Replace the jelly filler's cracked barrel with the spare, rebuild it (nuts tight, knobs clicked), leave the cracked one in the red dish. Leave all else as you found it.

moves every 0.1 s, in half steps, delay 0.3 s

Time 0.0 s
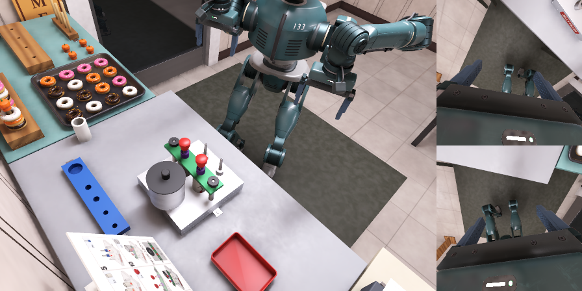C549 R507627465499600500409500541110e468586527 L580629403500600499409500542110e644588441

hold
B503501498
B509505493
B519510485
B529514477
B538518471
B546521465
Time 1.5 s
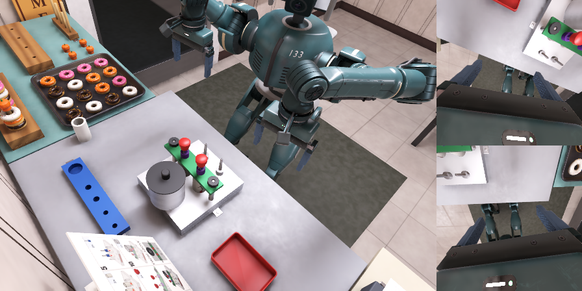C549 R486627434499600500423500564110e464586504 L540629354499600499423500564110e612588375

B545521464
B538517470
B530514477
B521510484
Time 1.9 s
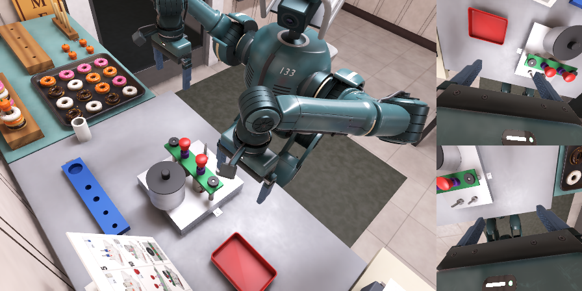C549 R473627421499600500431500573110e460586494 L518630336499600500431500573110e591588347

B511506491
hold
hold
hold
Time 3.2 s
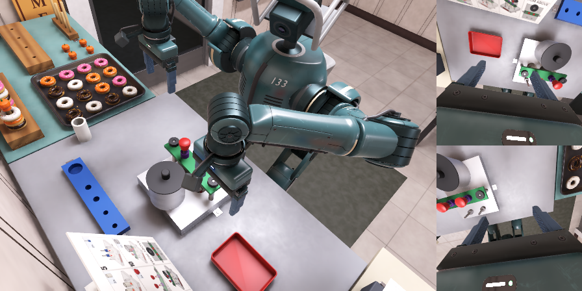C549 R471623410499600500435500576086e461583480 L513624330499600499435500576087e588587336

R547540421499498498500e522506421 L584524519
R543548425e522512425 L577534519502498499500
R538554433499498498500e520518434 L564542517
R525548454 L543540510
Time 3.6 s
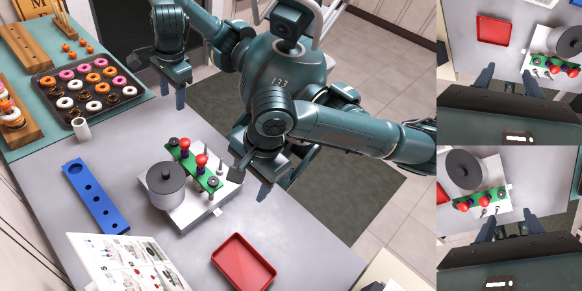C549 R481628392499600500434499575050e466582463 L531625334499600500434500575051e606591334

R512536477 L521530504
R503520494 L506516503
hold
hold
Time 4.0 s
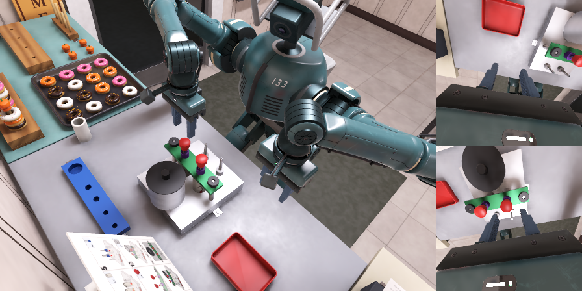C549 R488638380500600500433500574047e469585452 L543633336499600500433499574046e616598332

hold
R500500500
R500502500
R499512498501500502500
R497526499
R497540499501502502500
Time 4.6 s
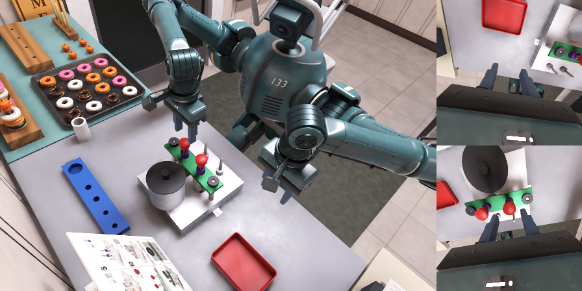C549 R488640379500600500433500574047e469585452 L543635337500600500433500574046e616598332

R498546501
R500536500
R500522500
R500512500
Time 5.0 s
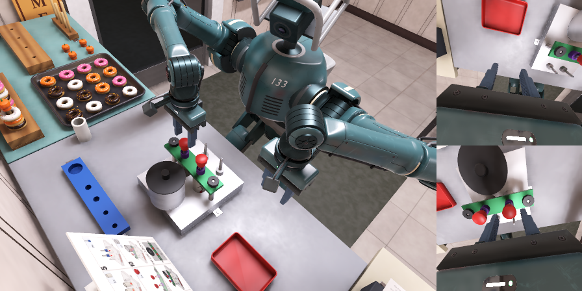C549 R488646379499600501434499575047e467588451 L543635337500600500433500574046e616598332

hold
hold
R500498500498500501460
R500498500498500501460
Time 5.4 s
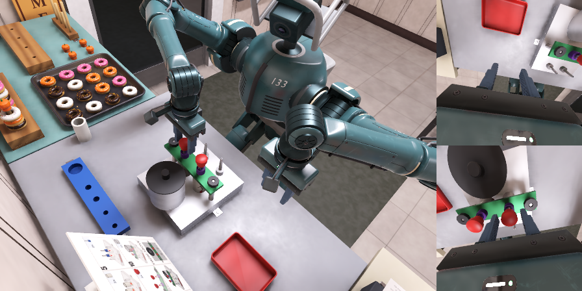C549 R488651379499600501434499575047e466589450 L543635337500600500433500574046e616598332

R500498500500500500460
R500500500
hold
hold
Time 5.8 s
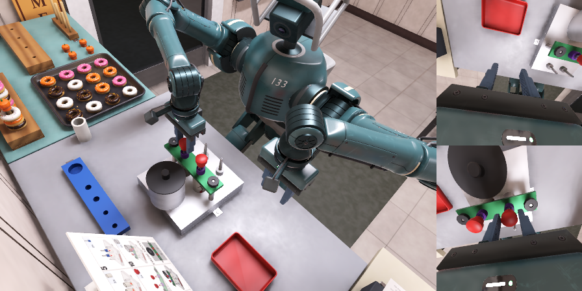C549 R488651379499600500434499575032e466589451 L543635337500600500433500574046e616598332

R500498500
R500490500
R500482500
R500474500
R500470500e509484504
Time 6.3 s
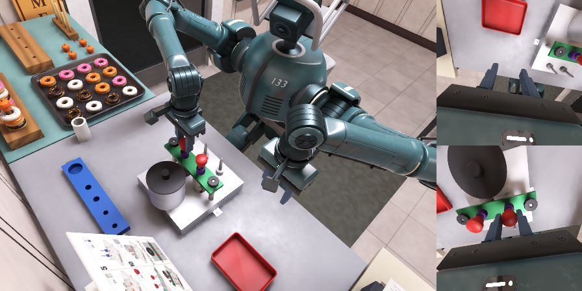C549 R488650379499600500434499575031e467589451 L543635337500600500433500574046e616598332

R500470500
R500462500
R501474502
R502480499
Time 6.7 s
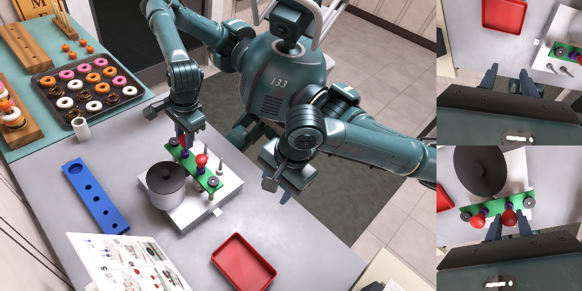C549 R488644379499600500434499575031e468586451 L543635337500600500433500574046e616598332

hold
R500498500
hold
hold
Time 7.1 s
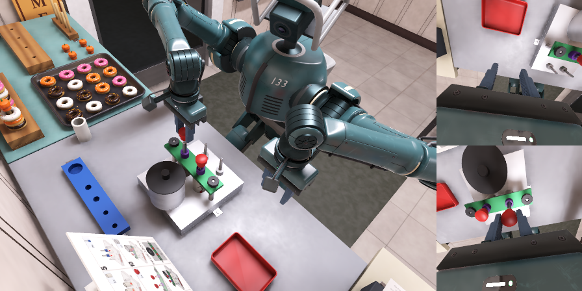C549 R488640379499600500434499575031e469585452 L543635337500600500433500574046e616598332

R494490506 L497490502
R486484515 L491480505
R469498534 L478474515e478470510
R451522551 L464474525
R442542560e459514562 L450478533
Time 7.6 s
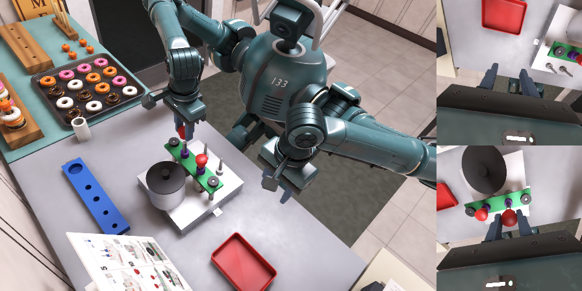C549 R487638381499600500434499575031e468585453 L542633337500600500433499574046e615597333

R444556559 L443486537499500498500
R446562555 L440494541
R445568554 L438500542
R449572552 L440504541e443474516
